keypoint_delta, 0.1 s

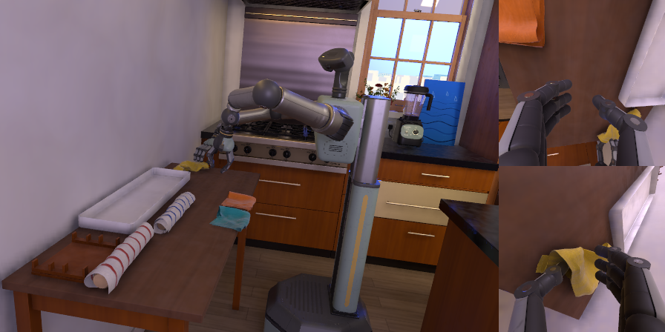R -210 500 1821, -41 68 -61, -38 -74 -56, 40, tips 0 -30 145, 23 28 146, 0 28 147, -23 28 146. L -101 434 1533, -16 98 11, -97 -18 13, 32, tips 0 26 144, 23 -24 147, 0 -24 147, -23 -25 147. Base. Camera 545, 2 27 96, 100 -8 0

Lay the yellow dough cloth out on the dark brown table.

R493498499501504503498497498t500500500i500500500m500500500r500500500 L500500500496499501504501500t500500500i500500500m500500500r500499500 B500500500
